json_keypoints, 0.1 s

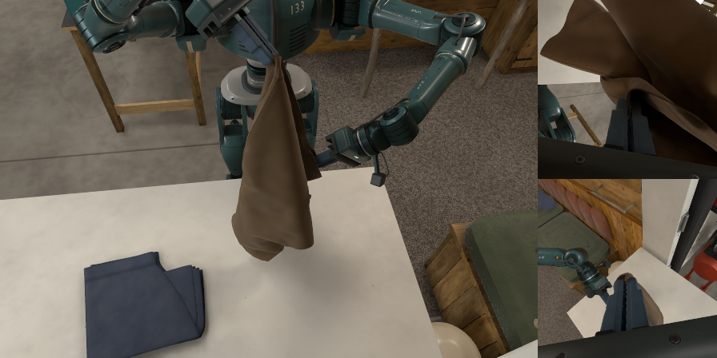R 518 -60 696, 48 60 -64, 81 -59 6, 2. L 492 43 367, -11 -77 -63, 24 -64 73, 3. Base. Camera 1025 -117 1086, -57 7 -82, 12 99 0
{"right": {"points": [460.5, -131.2, 772.8, 509.6, -53.1, 695.4, 527.2, -65.9, 696.6]}, "left": {"points": [505.6, 135.5, 442.8, 494.9, 36.0, 375.6, 489.5, 50.4, 358.9]}, "base": [0.0, 0.0, 0.000]}

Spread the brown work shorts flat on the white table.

{"right": {"points": [459.8, -131.2, 773.5, 509.9, -53.6, 696.2, 526.1, -65.5, 697.4]}, "left": {"points": [505.5, 135.1, 443.2, 495.1, 34.7, 377.1, 489.0, 51.0, 358.2]}, "base": [0.1, 0.1, 0.000]}
